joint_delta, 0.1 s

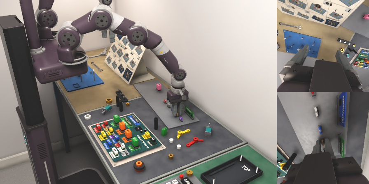R joints 27 64 42 38 1 37 -108, 486 -403 30, 0 1 -100, 99 -16 0, 18. L joints -7 16 15 117 0 31 7, 387 146 289, 0 0 -100, 0 -100 0, 94. Torso joints 915. Base. Camera -301 -1407 846, 43 76 -48, 86 -51 -3

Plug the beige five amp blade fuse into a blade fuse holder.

R498495506504495493506482 B500500500
